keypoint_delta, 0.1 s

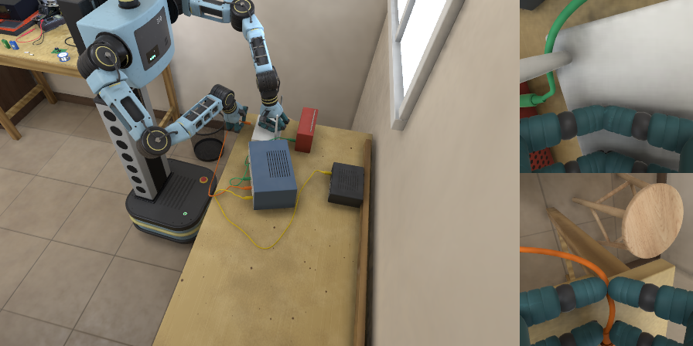R -64 934 1053, 25 90 36, 30 -43 85, 0, tips 19 -7 109, 19 9 110, -19 9 110, -19 -10 110. L 77 906 979, 18 98 -9, -90 20 40, 0, tips 19 3 107, 19 -6 108, -19 -5 107, -19 4 106. Base. Camera 946, 2 77 64, 100 -2 0

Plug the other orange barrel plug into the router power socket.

R507500499502499498502499499t500502499i500497498m500497498r500503498 L499510500500500501500500501t500489490i500519483m500515486r500486487 B500500500
